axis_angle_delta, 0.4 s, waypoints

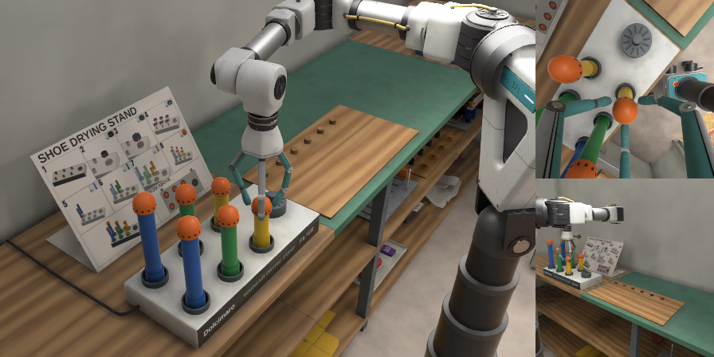R 475 -156 994, 1 2 -100, -80 60 0, 53, tips 0 -33 198, 29 17 199, -29 17 199. Base. Camera 578 773 1742, -10 -80 -58, -99 12 1

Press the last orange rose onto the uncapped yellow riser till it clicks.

position: 0.0 -0.1 1.1; gripper: 6.3; thumb: 0.0 -0.7 0.2; index: 0.6 0.3 0.1; middle: -0.6 0.3 0.1
